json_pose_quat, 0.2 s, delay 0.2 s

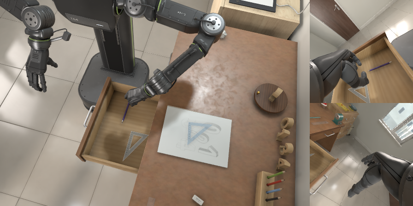R 474 19 402, 0 0 -100, 100 0 0, 81, tips 13 -10 103, 18 89 104, 3 90 105, -11 90 102, -24 88 86. L 366 285 157, 0 0 -100, -27 96 0, 11, tips 15 -22 91, 14 -56 92, 5 -36 62, -9 -34 55, -18 -33 50. Camera 817 455 1142, -42 -8 -90, -26 97 4
{"right": {"position": [0.474, 0.019, 0.402], "rotation": [0.000, -0.707, -0.707, 0.001], "gripper": 0.081, "thumb": [0.013, -0.010, 0.103], "index": [0.018, 0.089, 0.104], "middle": [0.003, 0.090, 0.105], "ring": [-0.011, 0.090, 0.102], "little": [-0.024, 0.088, 0.086]}, "left": {"position": [0.366, 0.285, 0.157], "rotation": [0.001, -0.138, 0.990, 0.001], "gripper": 0.011, "thumb": [0.015, -0.022, 0.091], "index": [0.014, -0.056, 0.092], "middle": [0.005, -0.036, 0.062], "ring": [-0.009, -0.034, 0.055], "little": [-0.018, -0.033, 0.050]}}

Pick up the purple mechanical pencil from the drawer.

{"right": {"position": [0.473, 0.020, 0.402]}, "left": {"position": [0.360, 0.234, 0.062], "rotation": [0.000, -0.025, 1.000, -0.001], "middle": [0.005, -0.036, 0.063]}}
